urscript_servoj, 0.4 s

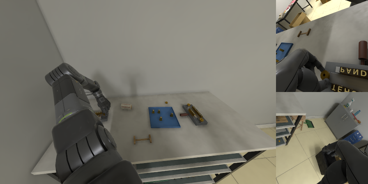R joints 18 79 30 128 -93 103 -147, 319 -387 312, 1 0 -100, 100 0 1, 96, tips 15 -12 123, 21 106 124, 4 106 125, -13 107 122, -28 104 102. L joints 16 107 -76 65 -13 81 32, 122 654 47, 0 0 -100, -21 98 0, 8, tips 15 -30 124, 15 -63 125, 7 -44 63, -10 -42 56, -22 -41 51. Torso joints 314. Base. Head 56 32. Camera 53 75 575, 47 70 -54, 82 -57 -2
servoj([0.3126, 1.3717, 0.5186, 2.2355, -1.6277, 1.7998, -2.5713]) # right
rq_move(0) # right
set_thumb([0.015, -0.012, 0.123]) # right
set_index([0.021, 0.106, 0.124]) # right
set_middle([0.004, 0.106, 0.125]) # right
set_ring([-0.013, 0.107, 0.122]) # right
set_little([-0.028, 0.104, 0.102]) # right
servoj([0.2744, 1.8733, -1.3224, 1.1292, -0.2243, 1.4089, 0.5543]) # left
rq_move(232) # left
set_thumb([0.015, -0.030, 0.124]) # left
set_index([0.015, -0.063, 0.125]) # left
set_middle([0.007, -0.044, 0.063]) # left
set_ring([-0.010, -0.042, 0.056]) # left
set_little([-0.022, -0.041, 0.051]) # left
set_torso([0.314])
set_base([0.000, 0.000, 0.0000])
set_head([0.9687, 0.5613])

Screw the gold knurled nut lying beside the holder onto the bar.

servoj([0.3119, 1.3690, 0.5207, 2.2377, -1.6286, 1.8024, -2.5710]) # right
servoj([0.2405, 1.8000, -1.0004, 1.2086, -0.9042, 1.6140, 0.1365]) # left
rq_move(255) # left
set_thumb([0.015, -0.044, 0.119]) # left
set_index([0.018, -0.046, 0.119]) # left
set_middle([0.007, -0.045, 0.063]) # left
set_ring([-0.010, -0.041, 0.057]) # left
set_little([-0.021, -0.041, 0.051]) # left
set_base([0.000, 0.000, 0.0002])
